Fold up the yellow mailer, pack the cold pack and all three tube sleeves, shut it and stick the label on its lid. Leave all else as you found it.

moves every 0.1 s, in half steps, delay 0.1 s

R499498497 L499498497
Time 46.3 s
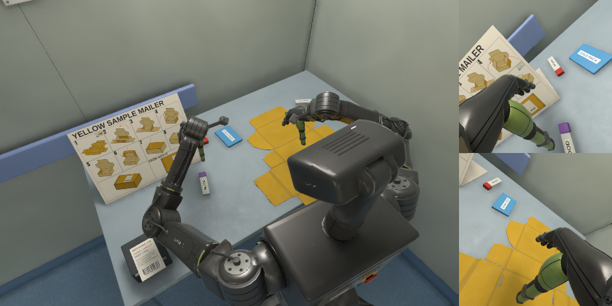C548 R552679431500600501457500590096t515488623i521606624m504606625r487607622l472604602e630666412 L459687421500600500544500410096t515512623i521394624m504394625r487393622l472396602e442678340

R499492497 L499492497
R499480497e500482500 L499480497e500482500
R501466498e501466498 L501466498e500466500
R501462498e501462498 L501462498e500462500
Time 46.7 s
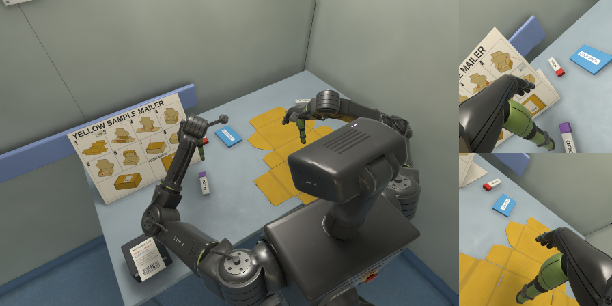C548 R552675431500600501457500590096t515488623i521606624m504606625r487607622l472604602e630662412 L459683421500600500544500410096t515512623i521394624m504394625r487393622l472396602e442674340

R499474497e500476500 L499474497e500476500
R499488497
hold
hold
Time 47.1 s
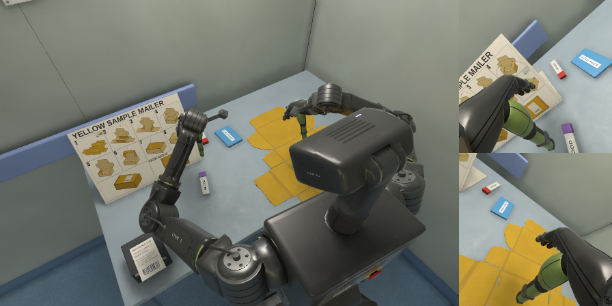C548 R552672431501600500457500590096t515488623i521606624m504606625r487607622l472604602e630659412 L459680421500600500544500410096t515512623i521394624m504394625r487393622l472396602e442671340

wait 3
R498498496
R495500492496498502500
R494504487492498505500
R492508483489498507500
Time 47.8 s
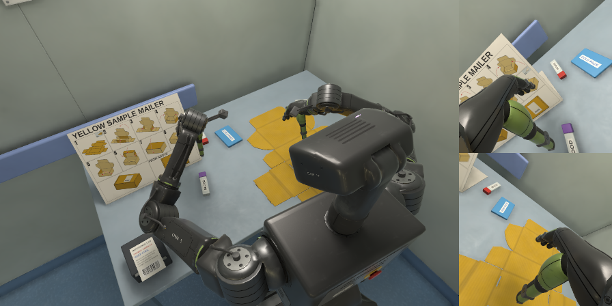C548 R551673430499600498456501590096t515488623i521606624m504606625r487607622l472604602e630660412 L459680421500600500544500410096t515512623i521394624m504394625r487393622l472396602e442671340

R487510478485496509500e508502495
R483510473480496514500e513500494
R480508467476496516500e513504494
R477508460471496517500e510508495
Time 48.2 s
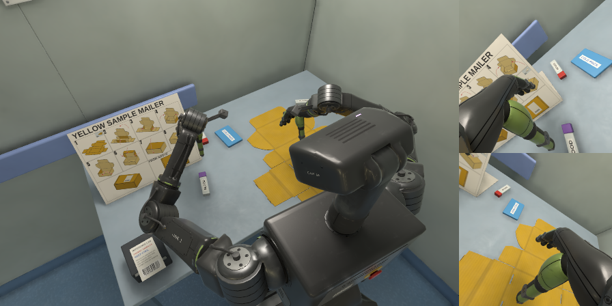C548 R547675425491599486453508588096t515488623i521606624m504606625r487607622l472604602e632660411 L459680421500600500544500410096t515512623i521394624m504394625r487393622l472396602e442671340

R475506457467496520500e509510494
R475502452463496522500e510510492
R474496447458498523500e512512491
R473490444451502526500e513512489
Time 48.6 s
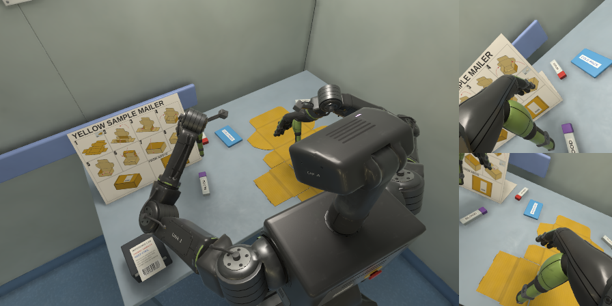C548 R542676415478589461448523582096t515488623i521606624m504606625r487607622l472604602e634662409 L459680421500600500544500410096t515512623i521394624m504394625r487393622l472396602e442671340

R473480444447504529500e519508488
R474468447445506529500e519508488
R476458450437508530500e517510487
R481446458433512529500e518508485
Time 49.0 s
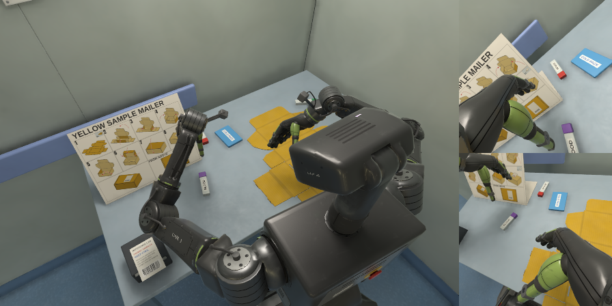C548 R535670402459561432444543571096t515488623i521606624m504606625r487607622l472604602e638664407 L459680421500600500544500410096t515512623i521394624m504394625r487393622l472396602e442671340

R485438467428514529500e522510483
R489428479425518527500e522508483
R496422495422520525500e526506481
R503418511419522525500e527504479
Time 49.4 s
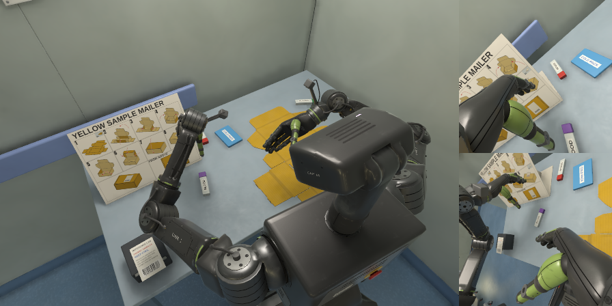C548 R531655396442508419440563549096t515488623i521606624m504606625r487607622l472604602e643666403 L459680421500600500544500410096t515512623i521394624m504394625r487393622l472396602e442671340

R507418530415524523500e528504477
R513420548412524521500e528502477
R519428565409524522500e528500477
R525440581406526520500e526502476
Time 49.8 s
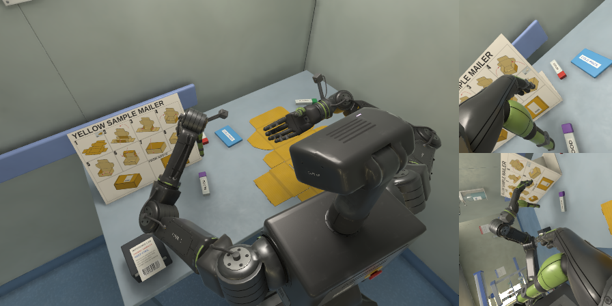C548 R533635405433451444434573516096t515488623i521606624m504606625r487607622l472604602e649666398 L459680421500600500544500410096t515512623i521394624m504394625r487393622l472396602e442671340

R532450597404528519500e526498476
R538466607402528518500e525490478
R543486613402526518500e525490478
R548506616403526516500
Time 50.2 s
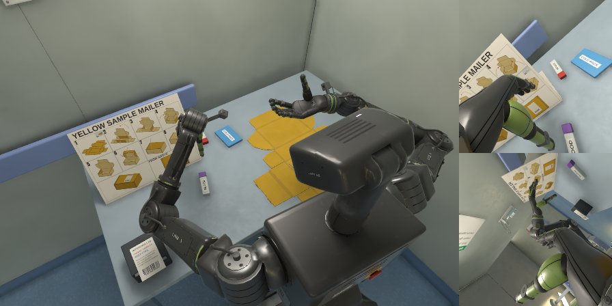C548 R541625430437423506423561481096t515488623i521606624m504606625r487607622l472604602e655664393 L459680421500600500544500410096t515512623i521394624m504394625r487393622l472396602e442671340

R554526619402528515500
R558542615401530517500
R562558610400532518500
R566574603400534518500
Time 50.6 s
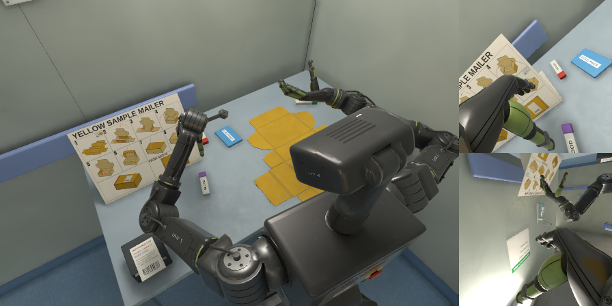C548 R554633458455445570411529465096t515488623i521606624m504606625r487607622l472604602e659662389 L459680421500600500544500410096t515512623i521394624m504394625r487393622l472396602e442671340

R569586591401536517500e510490492
R568598572401536517500e506494494
R563606550402532518500e502502497
R559602534406532515500e496508502
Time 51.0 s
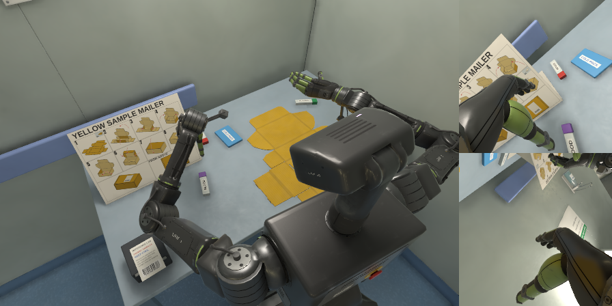C548 R570656478482506598402495482096t515488623i521606624m504606625r487607622l472604602e660661388 L459680421500600500544500410096t515512623i521394624m504394625r487393622l472396602e442671340

R548594518413528512500e490514508 L499498497
R535576505427524509500e485518512
R524562496436520505500e480520518
R512548491442516502500e475520522
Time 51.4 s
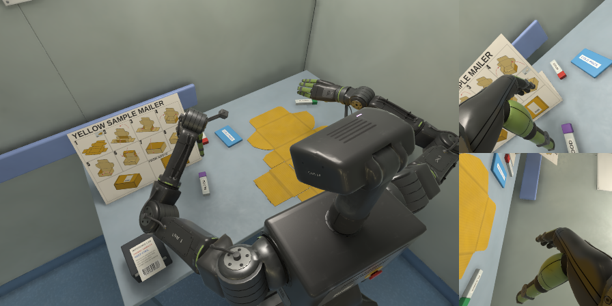C548 R581678481498561580402483510096t515488623i521606624m504606625r487607622l472604602e657664390 L459680421500600500544500410096t515512623i521394624m504394625r487393622l472396602e442671340

R506540487448512501500e471520524
R500532481452508501500e469522523
R497524475454504502500e469518523
R493518470457500502500e470516522
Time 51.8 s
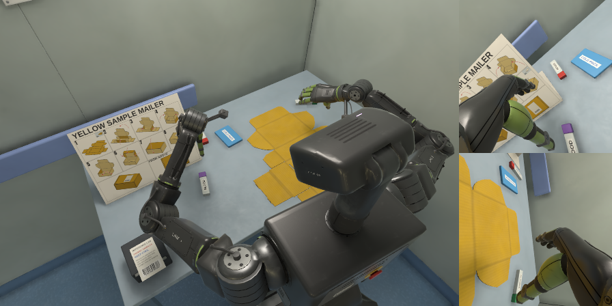C548 R582688477502586551404488524096t515488623i521606624m504606625r487607622l472604602e651668395 L459680421500600500544500410096t515512623i521394624m504394625r487393622l472396602e442671340

R489512468462498500500
R489508468465496500500
R491504469468496499500
R490500470472494499500e475508518
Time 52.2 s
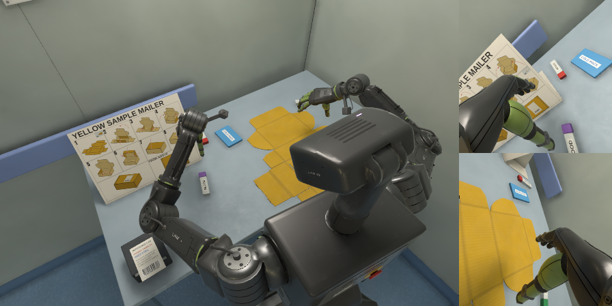C548 R580691469500597524403494525096t515488623i521606624m504606625r487607622l472604602e646669399 L459680421500600500544500410096t515512623i521394624m504394625r487393622l472396602e442671340

R491498473477494500500e474512515
R492496474479496499500
R495494478481496500500
R495494481486496501500
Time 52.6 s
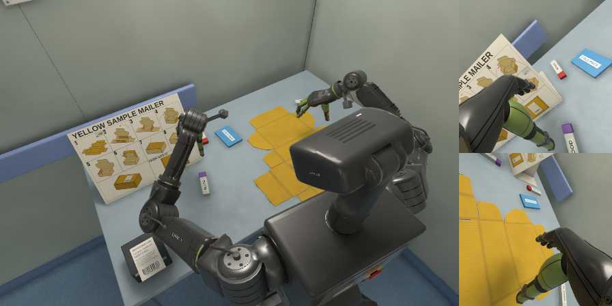C548 R578691463500600507403498523096t515488623i521606624m504606625r487607622l472604602e642670401 L459680421500600500544500410096t515512623i521394624m504394625r487393622l472396602e442671340

R495496485491496499500
R496496491494498499500
R499498495
hold
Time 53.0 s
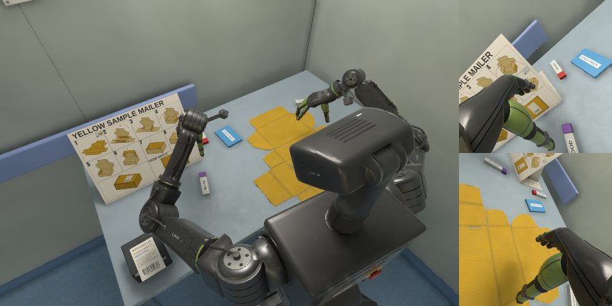C548 R578691461500600500402500521096t515488623i521606624m504606625r487607622l472604602e641670402 L459680421500600500544500410096t515512623i521394624m504394625r487393622l472396602e442671340

hold
R499496497
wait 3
R499494495
hold
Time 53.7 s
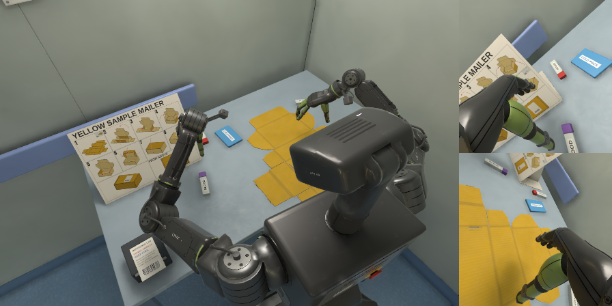C548 R578691461500600500402500521096t515488623i521606624m504606625r487607622l472604602e641670402 L459680421500600500544500410096t515512623i521394624m504394625r487393622l472396602e442671340

hold
hold
B500500502
B502499511
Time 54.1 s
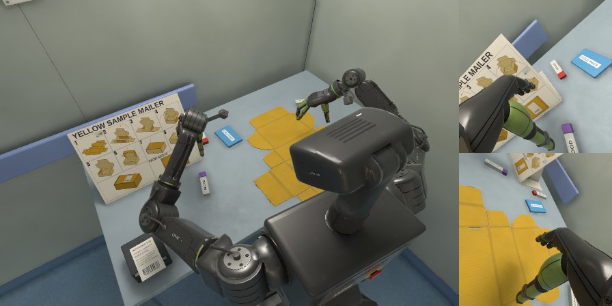C548 R577691461500600500402500520096t515488623i521606624m504606625r487607622l472604602e641670402 L459680421500600500545500410096t515512623i521394624m504394625r487393622l472396602e442671340

B504497524
B505495538
B507494550
B509493559
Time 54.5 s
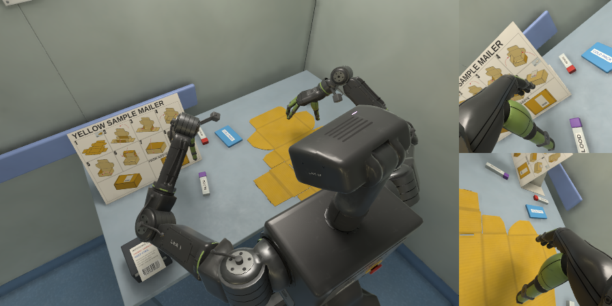C548 R562691465500600500401500510096t515488623i521606624m504606625r487607622l472604602e632670414 L448680413500600500554500416096t515512623i521394624m504394625r487393622l472396602e439671331

B510492567
B511492572
B511492575
B511492576
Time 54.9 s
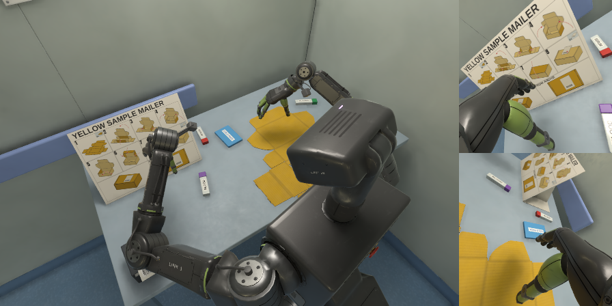C548 R530691469500600500401500489096t515488623i521606624m504606625r487607622l472604602e608670433 L429680395500600500570500429096t515512623i521394624m504394625r487393622l472396602e438671312

B511492574
B511492569
B509493561
B507494552
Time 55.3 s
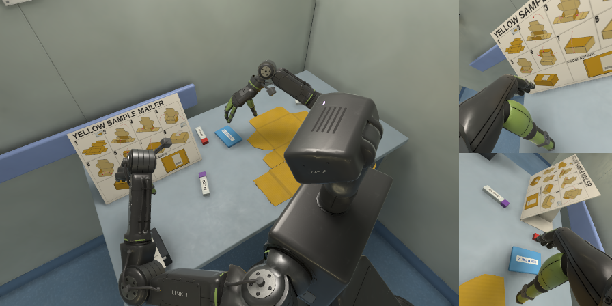C548 R497691466500600500405500469096t515488623i521606624m504606625r487607622l472604602e582670448 L414680373500600500583500445096t515512623i521394624m504394625r487393622l472396602e440671293

B506495540
B504497528
B502498514
hold
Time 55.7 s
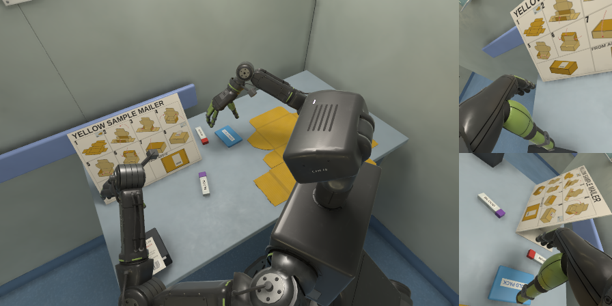C548 R484691463500600500408500460096t515488623i521606624m504606625r487607622l472604602e570670452 L410680362500600500588500453096t515512623i521394624m504394625r487393622l472396602e443671286

hold
hold
hold
hold
R465508515t500506501i500494501m500493500r500493500l500495503
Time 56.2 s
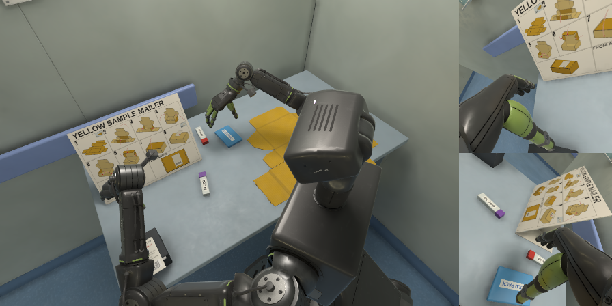C548 R484691463500600500408500460096t515488623i521606624m504606625r487607622l472604602e570670452 L410680362500600500588500452096t515512623i521394624m504394625r487393622l472396602e443671286

R432518534500502500500t500512501i500488501m500488500r500488500l500491505
R415522541t500513501i500486501m500488500r500488500l501491504
R417522540t500512500i500489500m500488500r500488500l501490504
R427530534501502502500t500511500i500490500m500488500r500489500l500492503
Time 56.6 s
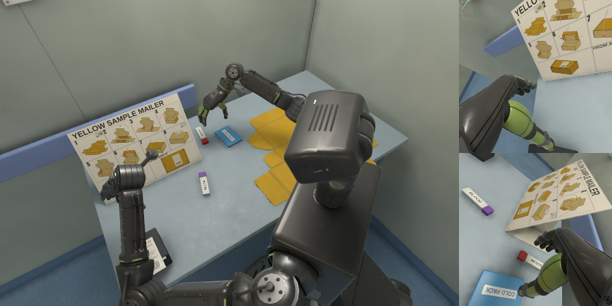C548 R470695470501600499408500461077t515501624i521591626m504594625r488594622l472595607e551670450 L410680362500600499588500452096t515512623i521394624m504394625r487393622l472396602e443671286

R442542527t500512500i500495500m500497500r500494500
R464562518503502501500t500504500i500497500m500497500r500497500l500496500
R483572507t500512499i500494499m500496499r500498500l500497500
R496548502t502526496i500485499m500490499
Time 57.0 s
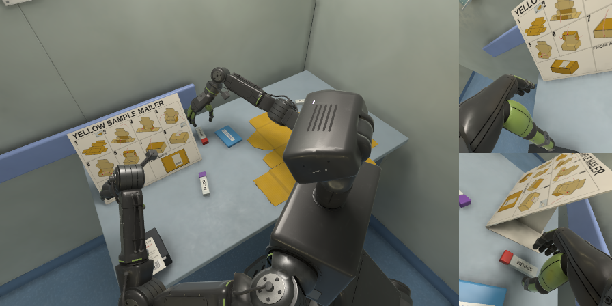C548 R460706475501600499408500462058t515512624i521584626m504586625r488585622l472586609e541671446 L410680362500600500588500452096t515512623i521394624m504394625r487393622l472396602e443671286

R500516500t500497500i500501500m500499500
hold
hold
hold
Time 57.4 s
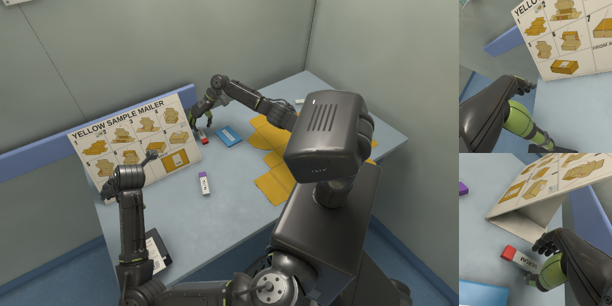C548 R459711476500600500408500462054t515514624i521582625m504583625r488584622l472586609e541672446 L410680362500600500588500452096t515512623i521394624m504394625r487393622l472396602e443671286

R498514494t500503500i500495500m500495500r500495500l500495500
R495534493i500495500m500495500
R494542492500498500500t499500500i500499500m500499500r500496500
R495538493t500507500i500497500m500499500
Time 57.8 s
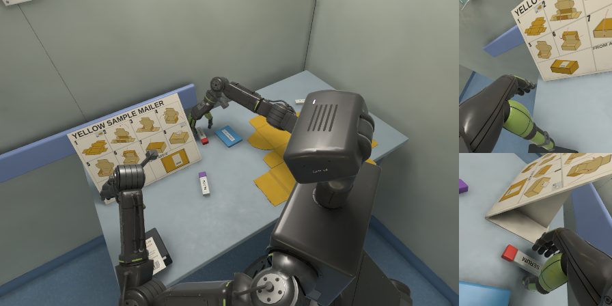C548 R459716475500600500408500462050t515514624i521579625m504579625r488580622l472581609e540674444 L410680362500600500588500452096t515512623i521394624m504394625r487393622l472396602e443671286

R497522493t500501500i500499500m500500501
Rt501511499i500494500m500496500
Rt500498500i500499500m500499500
Rt500504500i500495500m500494500r500494500l500495500
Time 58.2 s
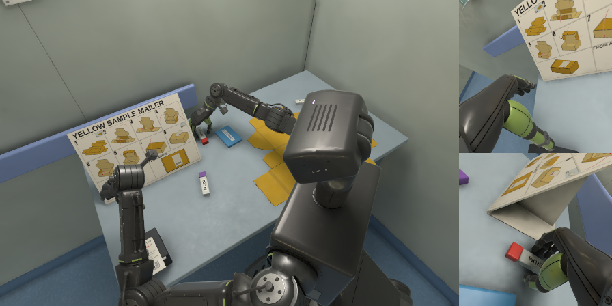C548 R458720474500600500408500461041t515521624i521576625m504578625r488579622l472581609e539675443 L410680362500600500588500452096t515512623i521394624m504394625r487393622l472396602e443671286

Rt500510500i500488500m500488500r500488500l500489500
Rt500511500i500488500m500488500r500488500l500489500
Rt500509500i500494500r500489500l500489500
Rt500500499m500499500r500493500l501492500
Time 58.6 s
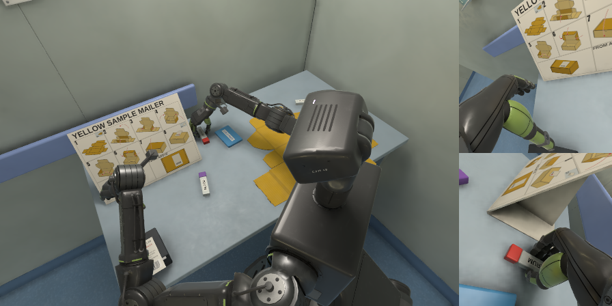C548 R458720474500600500408500461025t515526625i521566626m504567626r488567622l472569609e539675443 L410680362500600500588500452096t515512623i521394624m504394625r487393622l472396602e443671286

Rt501511497i500494498m500498499r500498499
Rt501522492i500488496m500495497r500497499
Rt501529490i499485495m500493497r500497499
Rt501527490
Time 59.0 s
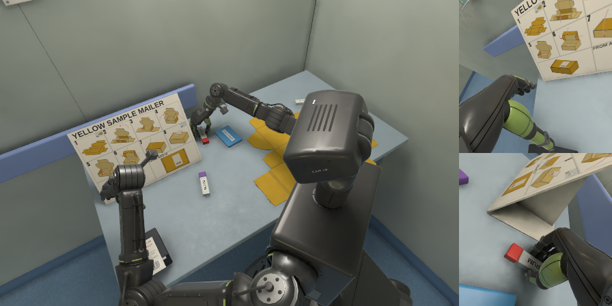C548 R458720474500600500408500461023t516528624i521565625m504566625r487565622l473563609e539675443 L410680362500600500588500452096t515512623i521394624m504394625r487393622l472396602e443671286

Ri499484495r501496499l500499500
Rm501493498
hold
hold
hold
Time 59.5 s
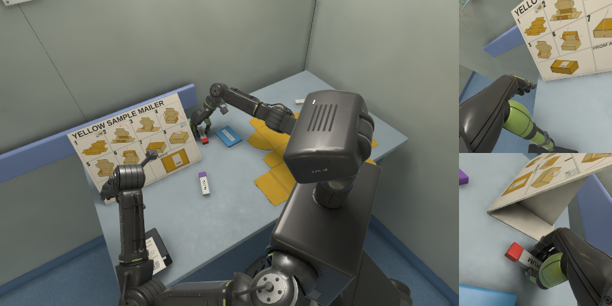C548 R458720474500600500408500461022t517529624i520566626m504566625r488565622l473562609e539675443 L410680362500600500588500452096t515512623i521394624m504394625r487393622l472396602e443671286

R501492497
R501464497
R501436497
R503448497t499526490
hold
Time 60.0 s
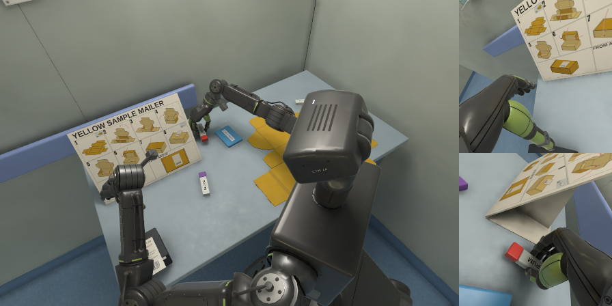C548 R458712475500600500408500461022t517529624i520566626m504566625r488565622l473562609e540672445 L410680362500600500588500452096t515512623i521394624m504394625r487393622l472396602e443671286

hold
hold
R525472476
R549452453e572514521
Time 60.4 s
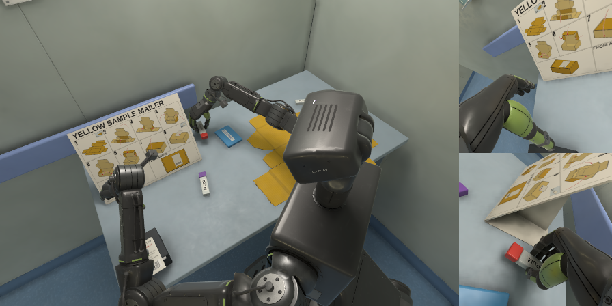C548 R458711474500600500408500461022t516529624i520566626m504566625r488565622l473562609e543673446 L410680362500600500588500452096t515512623i521394624m504394625r487393622l472396602e443671286

R565458433e589518520
R565478418e586520513
R560488413497498499500
R558490412
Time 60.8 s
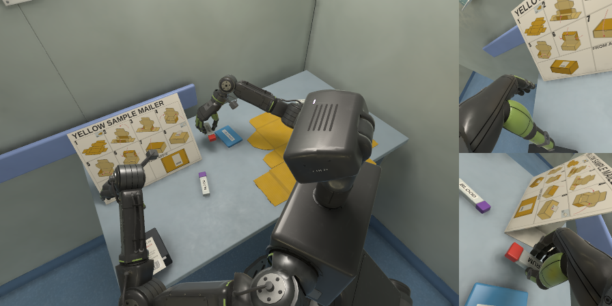C548 R471704460500600501408500461022t516529624i520566626m504566625r488565622l473562609e562677449 L410680362500600500588500452096t515512623i521394624m504394625r487393622l472396602e443671286

R557490410
R554494407499502498500
R539498405499510498500
R522502399497518499500
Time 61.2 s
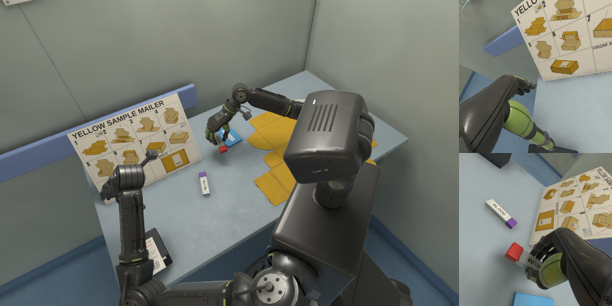C548 R482703441500600501407500462022t516529624i520566626m504566625r488565622l473562609e576677449 L410680362500600500588500452096t515512623i521394624m504394625r487393622l472396602e443671286

R509506396497522499500
R503508396499524498500t499525491r500495498
R499508396499526498500
R498508394497526499500
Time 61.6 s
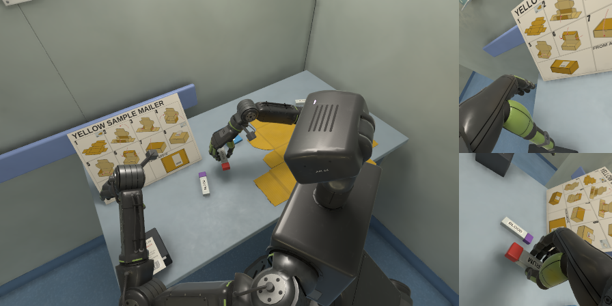C548 R484705419500600501402500478022t516529624i520566626m504566625r487565622l473562609e573682447 L410680362500600500588500452096t515512623i521394624m504394625r487393622l472396602e443671286

R500508393500526500500
R499508396500526500500
R498512400500526500500
R500520409499524498500
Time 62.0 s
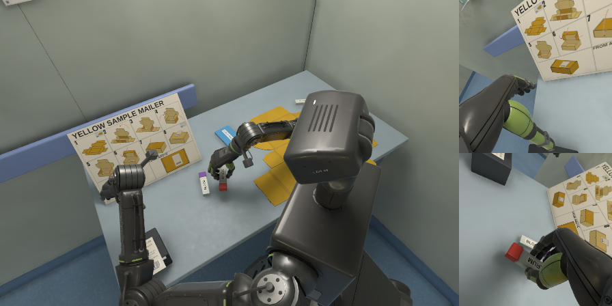C548 R483707397500600500400500498022t516529624i520566626m504566625r487565622l473562609e559693439 L410680362500600500588500452096t515512623i521394624m504394625r487393622l472396602e443671286

R500542435499518498500
R499560463500508500500
R502550484
R502526495500500500500
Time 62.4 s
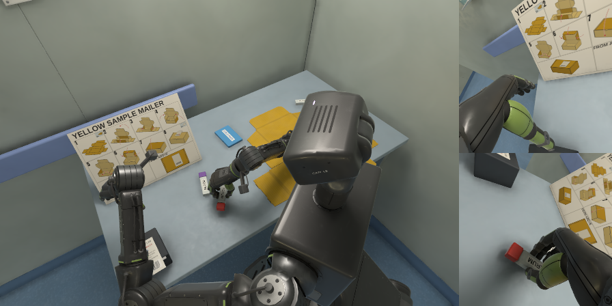C548 R483717385501600500400501508022t516529624i520566626m504566625r487565622l473562609e557700432 L410680362500600500588500452096t515512623i521394624m504394625r487393622l472396602e443671286

R502514499
R500512500t498519494i500487496m500495498r501497499
Rt499507498i500496499m500498499r500499500
Rt500499500i500501500m500501500r500501500l500501500
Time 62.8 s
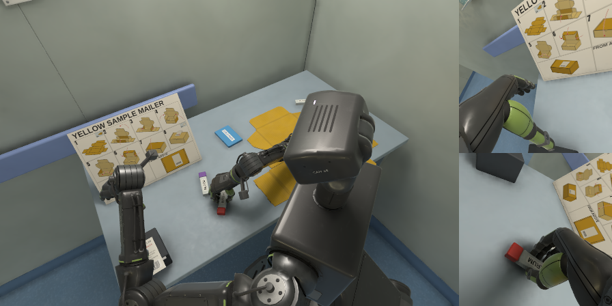C548 R483720384500600500400500508023t516528624i521565625m504565625r487565622l473562609e558701432 L410680362500600500588500452096t515512623i521394624m504394625r487393622l472396602e443671286

Rt500498500i500504500m500504500r500504500l500504500
Rt500496500i500505500m500506500r500506500l500506500
Rt500489500i500512500m500511500r500512500l499515500
Rt499490500i500509500m500508500l500513500
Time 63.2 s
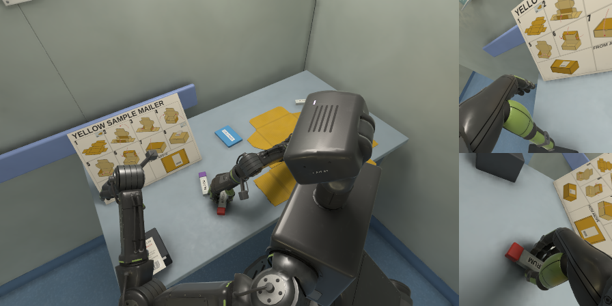C548 R483720385500600500400500508032t516524624i521570626m504571625r487570622l473567609e558701432 L410680362500600500588500452096t515512623i521394624m504394625r487393622l472396602e443671286

Rt499494500i500505500l500510500
Rr500501500
R502498499
Rt500501500
Ri500499500
